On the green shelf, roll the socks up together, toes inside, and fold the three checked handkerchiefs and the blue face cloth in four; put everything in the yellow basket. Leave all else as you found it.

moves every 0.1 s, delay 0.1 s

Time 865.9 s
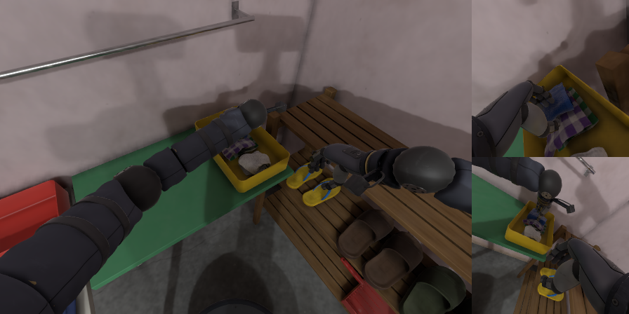C550 R555609328487599509462486591033t515523624i521571625m504571625r488572622l472574610e638565256 L502628387495599511541512410037t515479624i521427625m504427625r487426622l472425609e453591307 E500550

L501497498496500498500m500496500l500496500
L501495498496500498500t500505500i500495500m500495500r500495500l500495500
L500493498
L500490498
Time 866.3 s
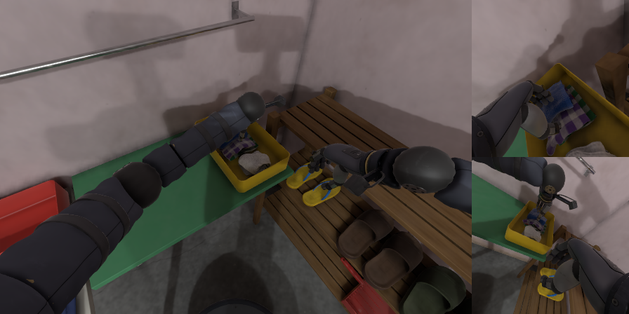C550 R555609328487599509462486591033t515523624i521571625m504571625r488572622l472574610e638565256 L502626386498600505541505409047t515484624i521422625m504422625r487421622l472419609e453589308 E500550

L500488498502500501500
L500485498503500502500
L498484497503500502500t500501500i500499500m500499500
L495484493503501501500e488497502
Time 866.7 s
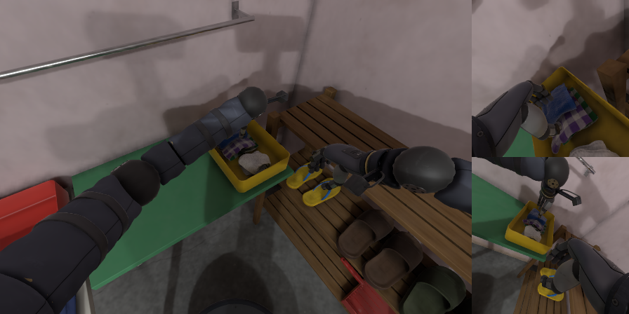C550 R555609328487599509462486591033t515523624i521571625m504571625r488572622l472574610e638565256 L502620385496600508541508409050t515485624i521421625m504420625r487420622l472418609e452588308 E500550

L492485489503502501500
L488486485502505501500
L484486481502507501500m500501500
L482486479502507500500
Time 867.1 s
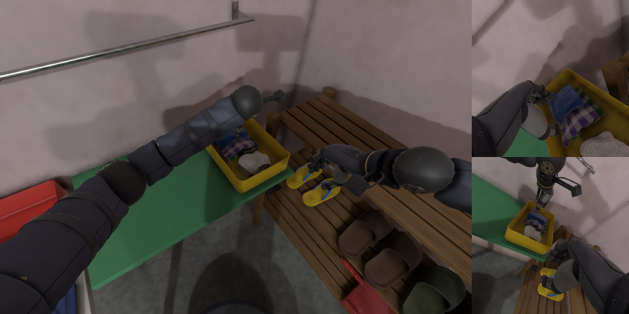C550 R555609328487599509462486591033t515523624i521571625m504571625r488572622l472574610e638565256 L498614380495599512536513408051t515486624i521420625m504420625r487420622l472418609e445589308 E500550

L481487477502507500500
L481486476502507501500
L481487476502507501500t500499500i500501500
L481487477502508501500t500500501
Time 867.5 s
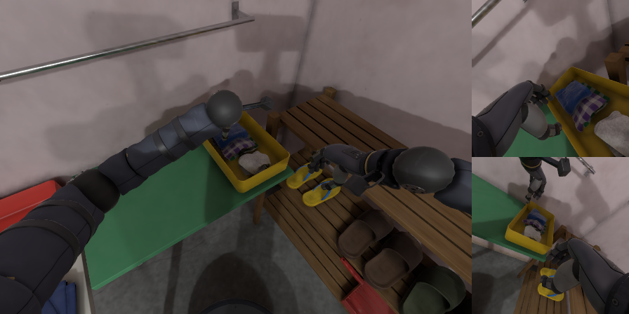C550 R555609328487599509462486591033t515523624i521571625m504571625r488572622l472574610e638565256 L490608370496599517526517405051t515486624i521420625m504420625r487420622l472418609e431592305 E500550

L481487478502507501500e471498492
L485489481502506501500
L490492487501504500500
L495497494500502500500
